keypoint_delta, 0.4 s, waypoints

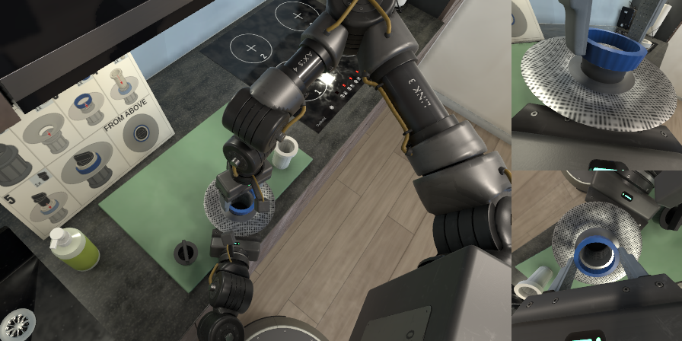R 49 695 330, 0 100 0, -82 0 -58, 75. L 49 775 325, 7 26 96, 100 0 -7, 66. Camera 1722, 10 86 50, 99 -12 0

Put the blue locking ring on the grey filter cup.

R499515500495500496506500504 L500500500484500501516500499
